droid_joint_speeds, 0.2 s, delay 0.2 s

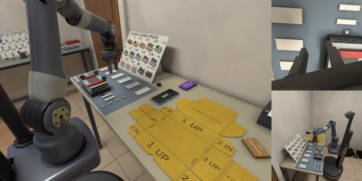R joints -33 28 83 0 69 103, 436 244 127, 0 0 -100, -94 -35 0, 40. Torso joints 455. Base. Camera 94 -477 445, 48 71 -51, 80 -59 -7

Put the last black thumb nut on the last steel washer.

[0.39, 0.28, -0.34, 0.01, 0.06, -1.98, 0.64, 0.000, 0.000, 0.000, 0.00]
